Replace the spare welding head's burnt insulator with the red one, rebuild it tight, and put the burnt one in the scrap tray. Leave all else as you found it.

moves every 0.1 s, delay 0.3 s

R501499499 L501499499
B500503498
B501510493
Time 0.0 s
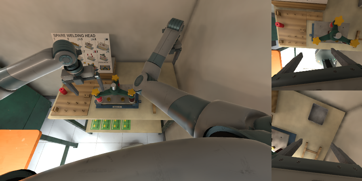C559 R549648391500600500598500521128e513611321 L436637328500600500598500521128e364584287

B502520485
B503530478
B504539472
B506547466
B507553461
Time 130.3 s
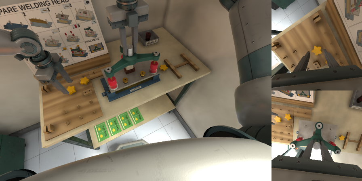C559 R493585348500600500590500544031e577529349 L410627329500600500493500600061e351527275

R502503499
R501502499
R501502499
R501502499
R501503499
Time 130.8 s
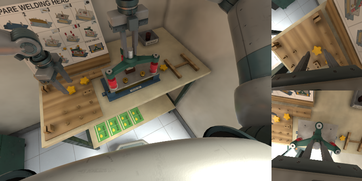C559 R493588348500600500590500544031e577531350 L410627329500600500493500600061e351527275

R501503499
R501503498
R501503498
R501503498
R501502498
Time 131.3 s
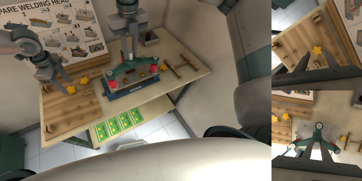C559 R493591348500600500590500544031e577532350 L410627329500600500493500600061e351527275

hold
hold
R501497499 L500506499
L500513499
L500521498
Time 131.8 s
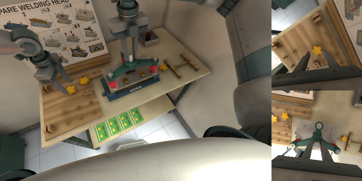C559 R493593348500600500590500544031e578534350 L410627329500600500493500600061e351527275

L501524498
L501521499
L501515499e500516505
L501508499e500511503
hold
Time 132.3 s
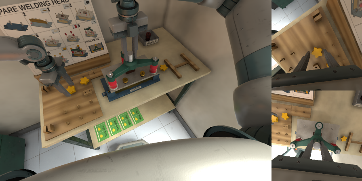C559 R493593348500600500590500544031e578534350 L410634329500600500493500600061e351530277

hold
hold
L501499499500500500460
L501499499500500500460
L501499499500500500460
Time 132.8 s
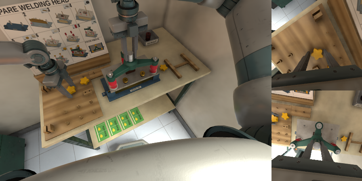C559 R493593348500600500590500544031e578534350 L410637329500600500493500600061e351534278

L501499499500500500490
L500499499500500500490
L500499499500500500490
hold
L501499499
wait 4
R501500499500500500525
hold
hold
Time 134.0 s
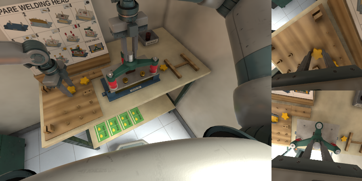C559 R493593348500600500590500544031e578534350 L410637329500600500493500600047e351534278

hold
R501494499 L501493499
R501484499 L501483500
R501469499 L507470502500499500500
R502455499 L517459507
